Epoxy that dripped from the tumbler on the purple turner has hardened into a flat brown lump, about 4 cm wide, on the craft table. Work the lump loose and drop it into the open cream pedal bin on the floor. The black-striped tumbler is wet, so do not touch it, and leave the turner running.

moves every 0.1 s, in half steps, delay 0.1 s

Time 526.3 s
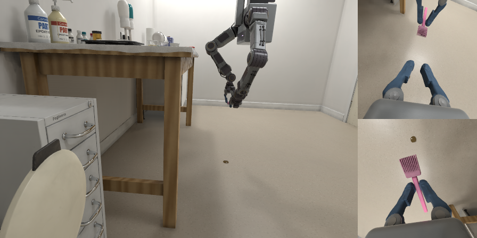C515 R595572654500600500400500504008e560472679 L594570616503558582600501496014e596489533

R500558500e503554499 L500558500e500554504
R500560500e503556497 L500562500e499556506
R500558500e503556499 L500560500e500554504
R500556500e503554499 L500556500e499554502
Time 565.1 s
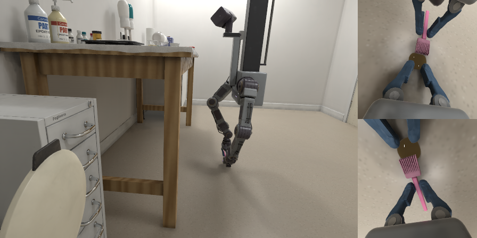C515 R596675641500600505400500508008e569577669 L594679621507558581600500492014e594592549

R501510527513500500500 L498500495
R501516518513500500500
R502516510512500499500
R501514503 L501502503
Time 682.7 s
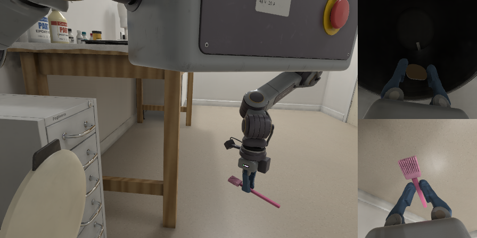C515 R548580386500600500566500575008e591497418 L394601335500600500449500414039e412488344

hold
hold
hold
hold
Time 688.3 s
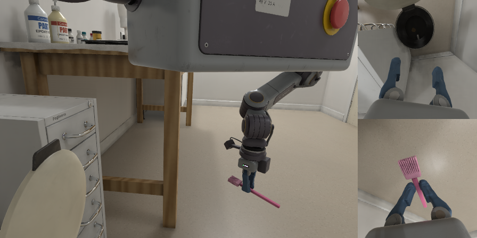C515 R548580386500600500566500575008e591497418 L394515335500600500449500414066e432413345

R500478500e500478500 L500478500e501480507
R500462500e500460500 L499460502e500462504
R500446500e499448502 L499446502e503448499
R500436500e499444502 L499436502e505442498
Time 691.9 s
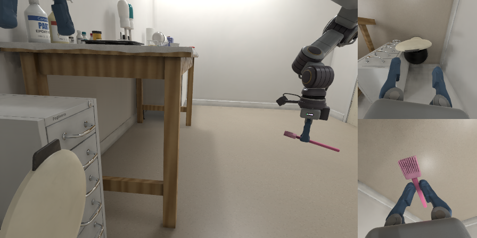C515 R599548407500600500551500586008e635465446 L457483328500600500466500406066e493382345

B483448524
B485456520
B488465516
B492476511
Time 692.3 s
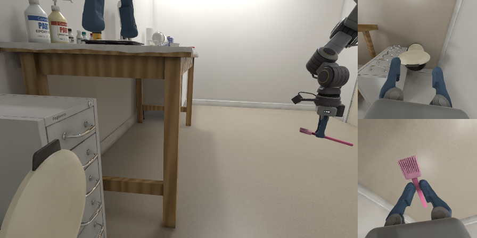C515 R613548415500600500546500589008e645465455 L476483328500600500471500404066e509382347

B495486507
B499494503
B502494505
B505488510
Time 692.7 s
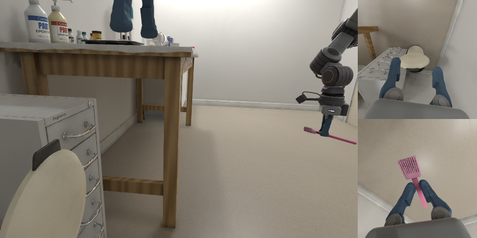C515 R617548418500600500544500590008e650465459 L481483328500600500473500404066e516382348

B508479517
B511471522
B514463528
B517457533
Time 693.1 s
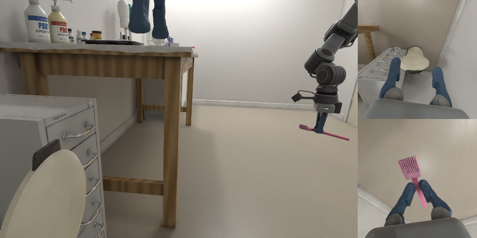C515 R618548427500600500539500592008e648465469 L487483331500600500478500402066e520382351

B519451538
B521446542
B523442546
B526439549
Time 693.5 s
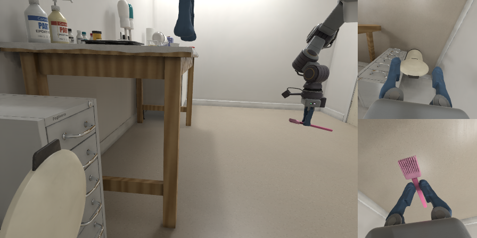C515 R619548449500600500529500596008e645465492 L500483339500600500489500401066e529382362

B527435552
B528433554
B528431555
B529431555
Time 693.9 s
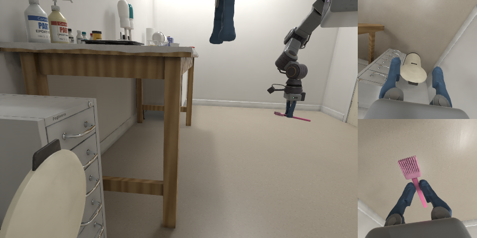C515 R616548478500600500514500599008e636465524 L515483351500600500504500400066e541382378

B529431554
B529432554
B527434552
B526437550
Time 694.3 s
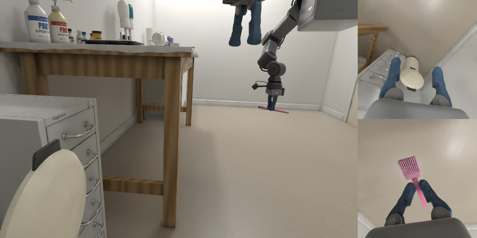C515 R609548508500600500498500600008e621465556 L529483366500600500520500402066e550382397

B524441547
B523445544
B520450540
B518455535
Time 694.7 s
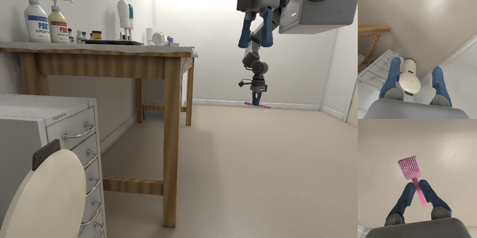C515 R599548531500600500485500599008e604465582 L539483381500600500533500405066e555382414

B515462530
B512469525
B509476520
B506483514
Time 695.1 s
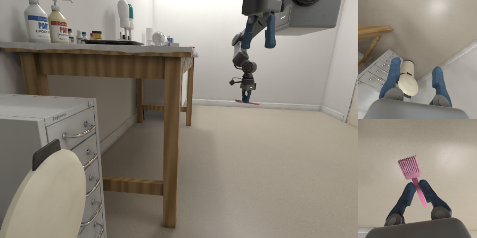C515 R591548546500600500477500597008e591465597 L543483390500600500540500408066e558382426

B503491507
hold
hold
hold
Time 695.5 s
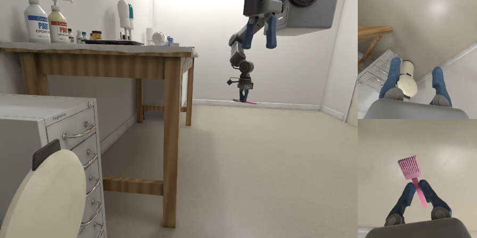C515 R589548548500600500475500597008e587465601 L545483392500600500542500409066e558382429

hold
hold
hold
hold
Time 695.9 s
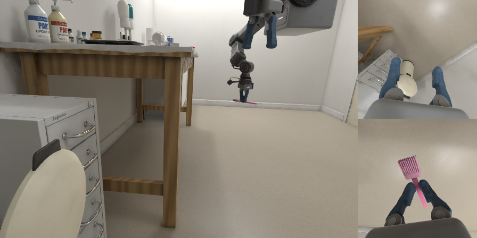C515 R589548548500600500475500597008e587465601 L545483392500600500542500409066e558382429

hold
hold
hold
hold
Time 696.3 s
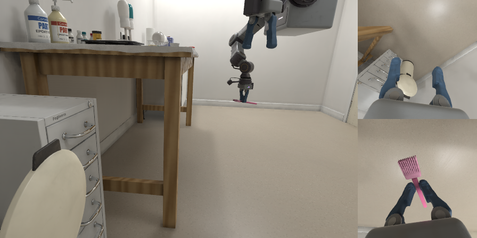C515 R589548548500600500475500597008e587465601 L545483392500600500542500409066e558382429

hold
hold
hold
hold
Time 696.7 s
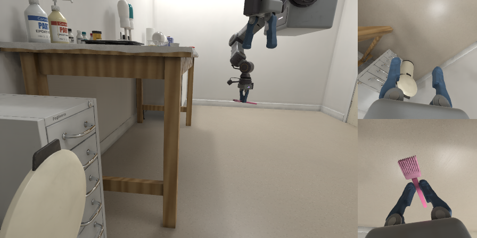C515 R589548548500600500475500597008e587465601 L545483392500600500542500409066e558382429

hold
hold
hold
hold
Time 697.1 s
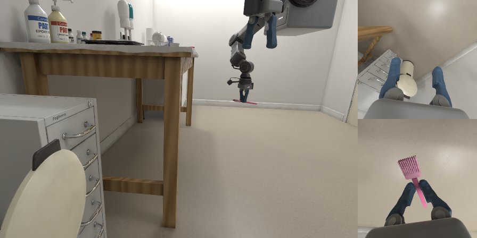C515 R589548548500600500475500597008e587465601 L545483392500600500542500409066e558382429

hold
hold
hold
hold
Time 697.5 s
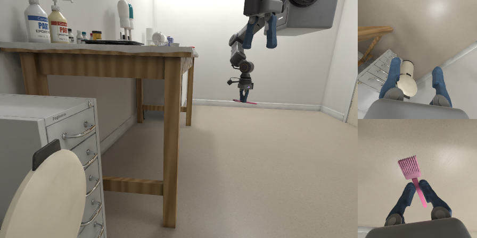C515 R589548548500600500475500597008e587465601 L545483392500600500542500409066e558382429

hold
hold
hold
hold
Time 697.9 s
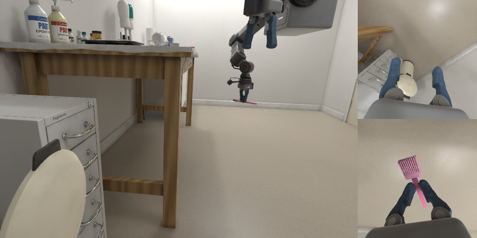C515 R589548548500600500475500597008e587465601 L545483392500600500542500409066e558382429

hold
hold
hold
hold
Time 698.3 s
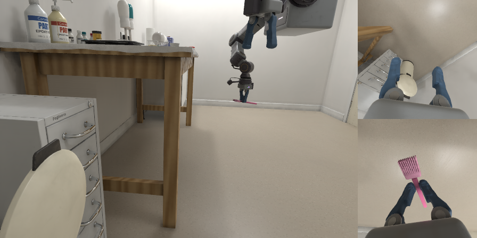C515 R589548548500600500475500597008e587465601 L545483392500600500542500409066e558382429

hold
hold
hold
hold
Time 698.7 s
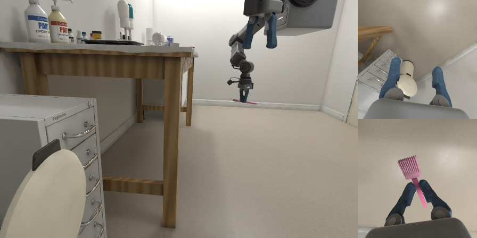C515 R589548548500600500475500597008e587465601 L545483392500600500542500409066e558382429

hold
hold
hold
hold
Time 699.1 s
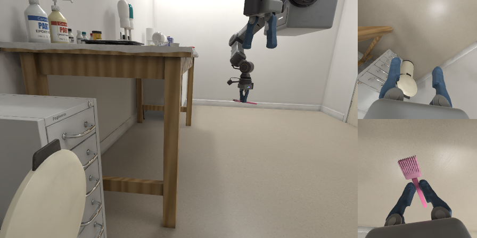C515 R589548548500600500475500597008e587465601 L545483392500600500542500409066e558382429

hold
hold
hold
hold
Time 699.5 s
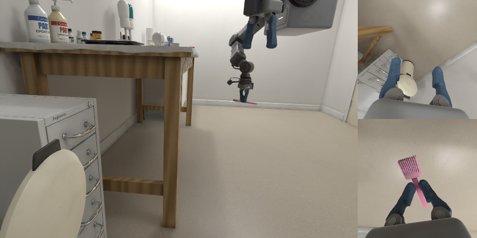C515 R589548548500600500475500597008e587465601 L545483392500600500542500409066e558382429

hold
hold
hold
hold
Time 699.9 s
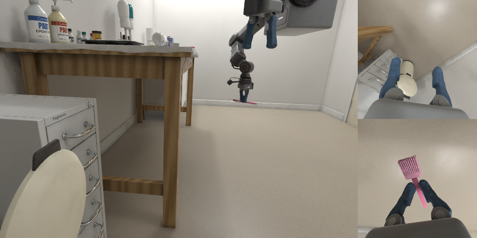C515 R589548548500600500475500597008e587465601 L545483392500600500542500409066e558382429

hold
hold
hold
hold
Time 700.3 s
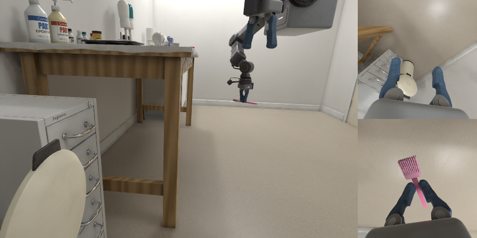C515 R589548548500600500475500597008e587465601 L545483392500600500542500409066e558382429

hold
hold
hold
hold
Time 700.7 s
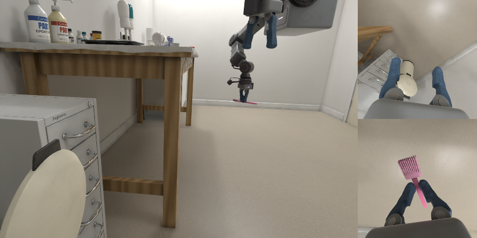C515 R589548548500600500475500597008e587465601 L545483392500600500542500409066e558382429

hold
hold
hold
hold
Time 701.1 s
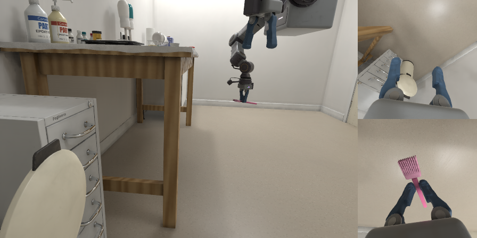C515 R589548548500600500475500597008e587465601 L545483392500600500542500409066e558382429

hold
hold
hold
hold
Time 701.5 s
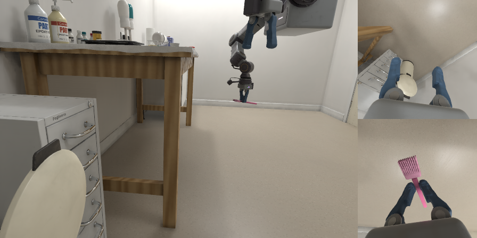C515 R589548548500600500475500597008e587465601 L545483392500600500542500409066e558382429

hold
hold
hold
hold
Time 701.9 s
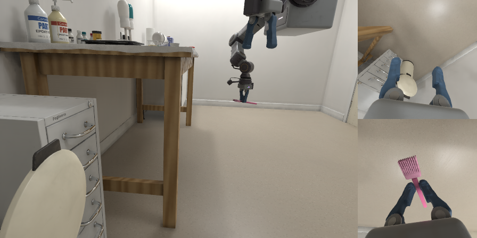C515 R589548548500600500475500597008e587465601 L545483392500600500542500409066e558382429

hold
hold
hold
hold
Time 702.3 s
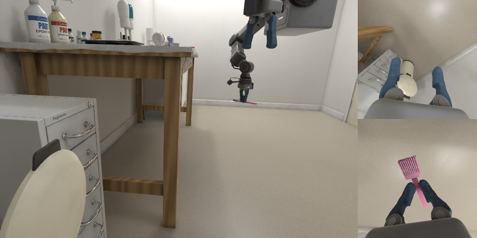C515 R589548548500600500475500597008e587465601 L545483392500600500542500409066e558382429

hold
hold
hold
hold
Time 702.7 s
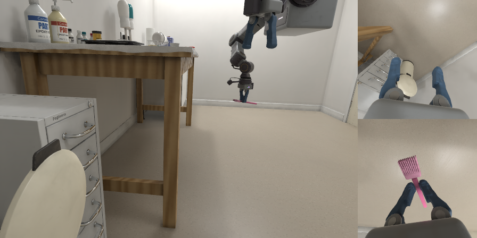C515 R589548548500600500475500597008e587465601 L545483392500600500542500409066e558382429

hold
hold
hold
hold
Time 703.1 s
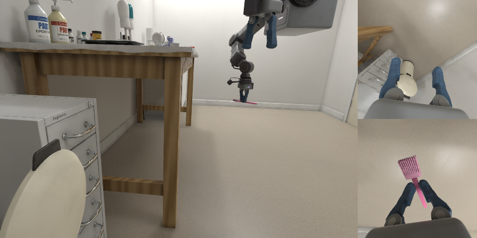C515 R589548548500600500475500597008e587465601 L545483392500600500542500409066e558382429

hold
hold
hold
hold
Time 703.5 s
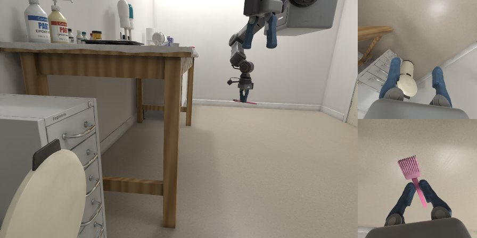C515 R589548548500600500475500597008e587465601 L545483392500600500542500409066e558382429

hold
hold
hold
hold
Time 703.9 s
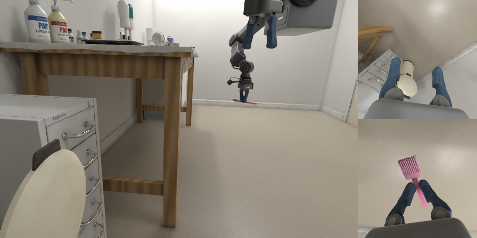C515 R589548548500600500475500597008e587465601 L545483392500600500542500409066e558382429

hold
hold
hold
hold
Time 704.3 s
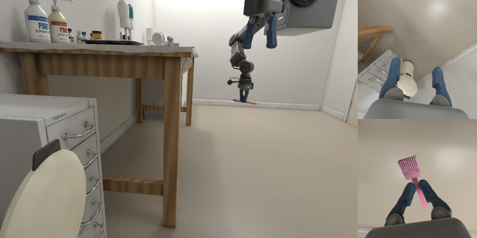C515 R589548548500600500475500597008e587465601 L545483392500600500542500409066e558382429

hold
R492494503
R480486506500498500500
R458472514
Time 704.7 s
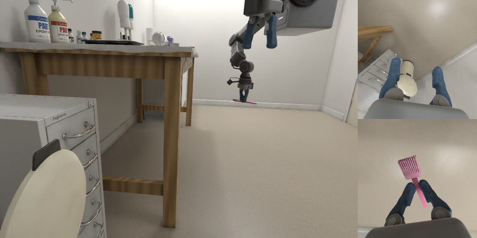C515 R589547548500600500475500597008e587465601 L545483392500600500542500409066e558382429

R440462521500496500500
R419448527502494501500
R402436530502492501500
R396428534503492499500
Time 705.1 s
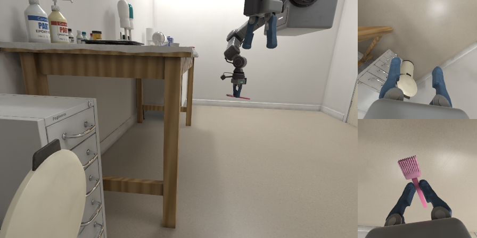C515 R578540552500600499472501596008e584460603 L545483392500600500542500409066e558382429

R395422535501492498500
R407416534e466422506
R421406534500496500500e472406509
R434396533e481400509
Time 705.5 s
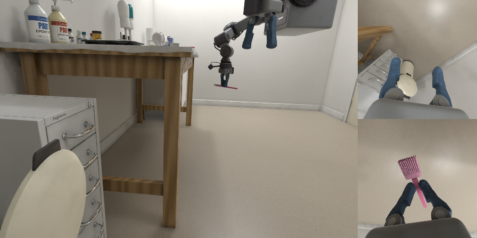C515 R561526558500600499468501595008e578449604 L545483392500600500542500409066e558382429

R443386533e490396508
R451380530e501394503
R454376527501502498500e506392501
R460376524501506498500e511396494
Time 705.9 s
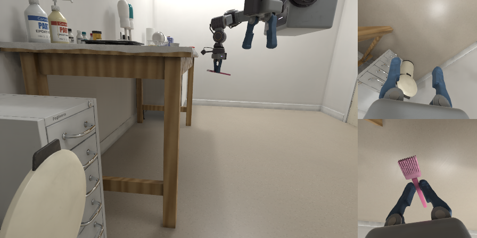C515 R551507563500600500468500595008e576431606 L545483392500600500542500409066e558382429

R467376518501514498500e518398491
R476372509500522500500e523398484
R482370501500530500500e526396477
R482372492501534498500e526394468
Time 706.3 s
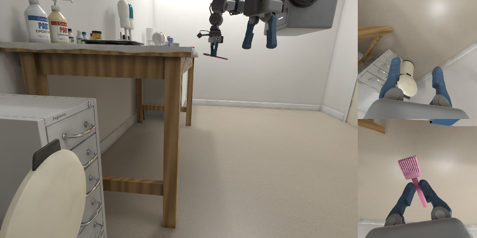C515 R546485566499600500476500597008e579413605 L545483392500600500542500409066e558382429

R478380485501536498500e521398455
R459398479501530498500e507406442
R440420472500522500500e489418429
R413446464500514500500e461436414
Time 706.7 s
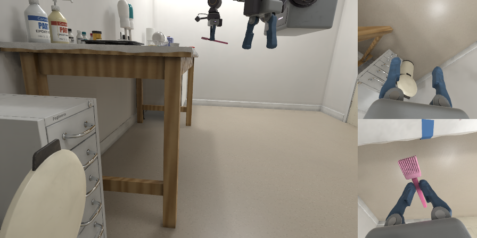C515 R541465564500600500495500600008e583396599 L545483392500600500542500409066e558382429

R393466459
R379482457500502500500
R372494456498500499500
R374506464500500496500
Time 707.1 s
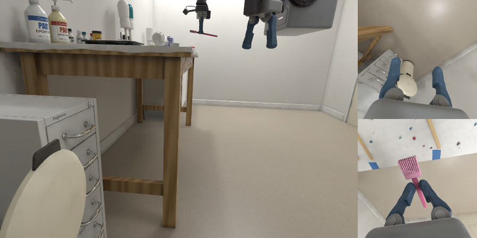C515 R523459557502600500500500600008e574387583 L545483392500600500542500409066e558382429

R377518470501500494500
R385532478502500492500
R393544484500500491500
R411550488501498494500
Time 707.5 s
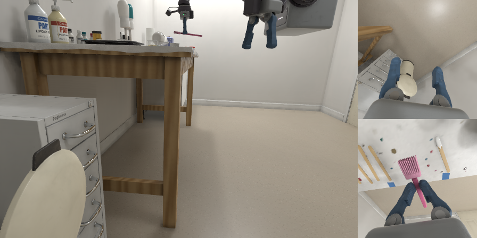C515 R503462552507600500501500600008e558393562 L545483392500600500542500409066e558382429

R430550490500498496500
R456546495
R474540499
R488532503
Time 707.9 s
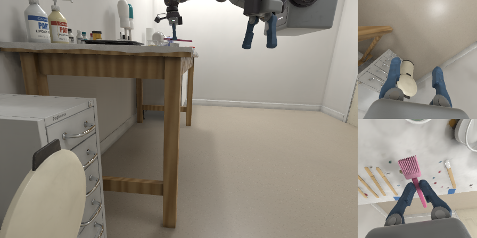C515 R492470550511599500500500600008e549410547 L545483392500600500542500409066e558382429

R492522503
hold
hold
R500502500
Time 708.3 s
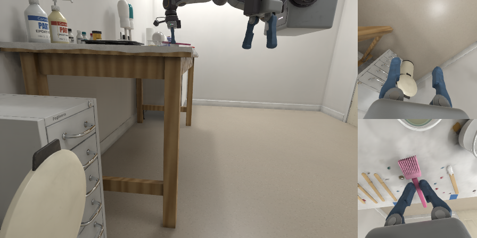C515 R490473551510599500500500600008e548414547 L545483392500600500542500409066e558382429

hold
hold
hold
hold
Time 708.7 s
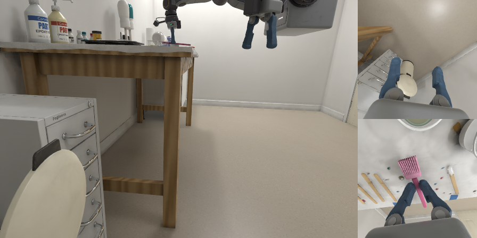C515 R490474551510599500500500600008e548414547 L545483392500600500542500409066e558382429

hold
hold
hold
hold
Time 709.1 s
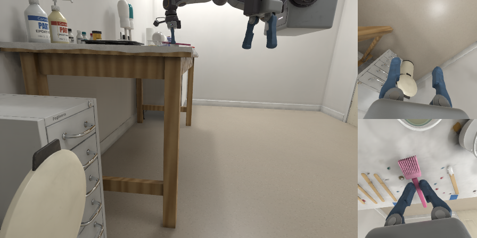C515 R490474551510599500500500600008e548414547 L545483392500600500542500409066e558382429

hold
hold
hold
hold
